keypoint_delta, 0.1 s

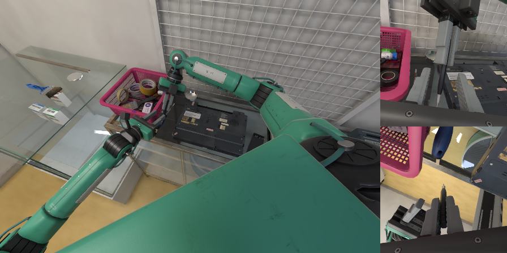R -110 488 457, -33 81 -49, 90 42 9, 9. L -140 492 411, 54 17 82, 84 0 -55, 40. Camera 644, 0 81 58, 100 0 0

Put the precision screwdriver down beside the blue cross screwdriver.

R487485483508504500492496498 L500500500499500499499500499
